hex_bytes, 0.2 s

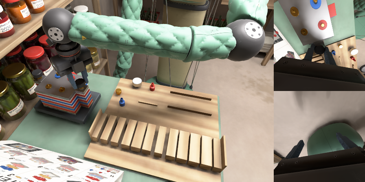R -107 1243 957, 45 87 20, -10 -18 98, 110. L -200 444 445, 0 100 0, 77 0 64, 33. Base. Camera 1441, 0 74 67, 100 1 0

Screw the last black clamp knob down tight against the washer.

8008008008008008000008008008008037FC38FCA9800800800
